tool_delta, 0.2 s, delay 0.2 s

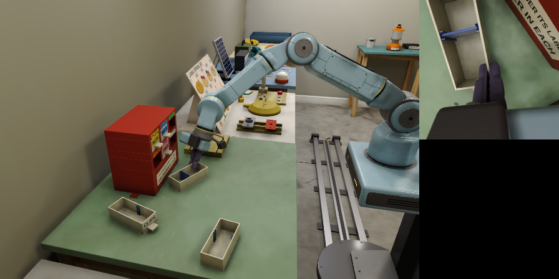R -56 519 856, -32 88 -35, -73 0 68, 2. Base. Camera 552, 0 45 89, 100 1 0

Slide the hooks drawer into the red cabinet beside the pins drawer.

R517495472496500506498 B500500500
